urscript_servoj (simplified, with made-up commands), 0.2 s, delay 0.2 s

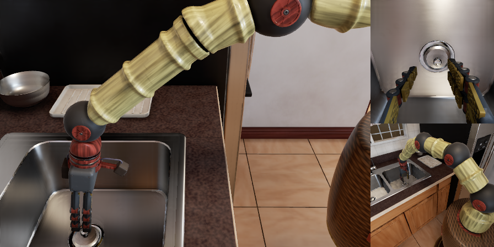R joints 42 54 24 50 0 41 0, 640 -544 81, 14 -13 -98, 66 75 0, 60. Torso joints 242. Camera 837 22 731, -57 -59 -58, -72 70 -1
servoj([0.7282, 0.9441, 0.4183, 0.8706, -0.0042, 0.7161, 0.0007])
rq_move(140)
set_torso([0.242])

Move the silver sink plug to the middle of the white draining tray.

servoj([0.7241, 0.9575, 0.4159, 0.8613, -0.0057, 0.7147, 0.0057])
